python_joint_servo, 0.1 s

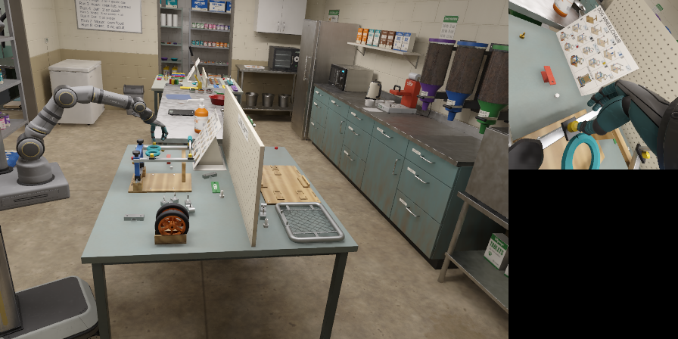R joints 6 30 0 76 10 38 -16, 628 -23 214, 0 0 -100, 100 9 0, 32, tips 12 15 105, 18 59 105, 3 60 105. Torso joints 582. Base. Camera -45 -1762 831, 56 74 -38, 82 -57 8
arm.servo_j([0.102, 0.515, 0.006, 1.331, 0.172, 0.665, -0.287])
arm.gripper.move(0.032)
arm.move_thumb(0.012, 0.015, 0.105)
arm.move_index(0.018, 0.059, 0.105)
arm.move_middle(0.003, 0.060, 0.105)
torso.move(0.582)
base.move(0.000, 0.000, 0.000)

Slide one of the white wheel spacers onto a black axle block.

arm.servo_j([0.103, 0.516, 0.006, 1.327, 0.172, 0.667, -0.288])
arm.gripper.move(0.028)
arm.move_thumb(0.012, 0.019, 0.104)
